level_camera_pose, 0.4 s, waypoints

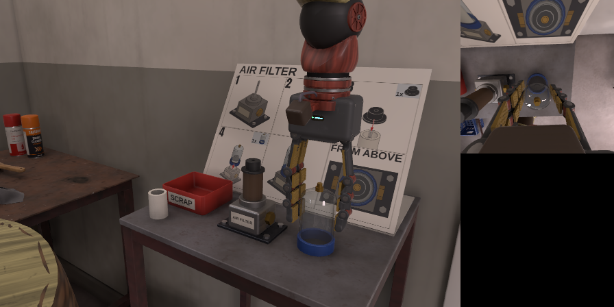R 134 243 498, 0 100 0, 81 0 -58, 59. Camera 305, 0 29 96, 100 0 0
R533561374500600500581500442059

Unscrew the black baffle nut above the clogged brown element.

R532541375500600501554500416064
